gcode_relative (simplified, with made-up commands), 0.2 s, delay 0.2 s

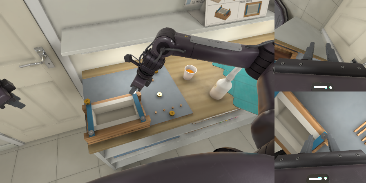R 506 -110 147, 17 33 -93, 81 -59 -6, 38. L 527 360 200, 17 0 -99, 85 51 14, 32. Base. Head -16 54. Camera 127 -19 660, 56 -16 -81, -28 -96 0

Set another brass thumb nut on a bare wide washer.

T1 G91 G1 X2.3 Y-41.4 Z-19.1 A-1.6 B0.9 C-4.8 S38.3
T2 G91 G1 X-0.1 Y-0.3 Z0.1
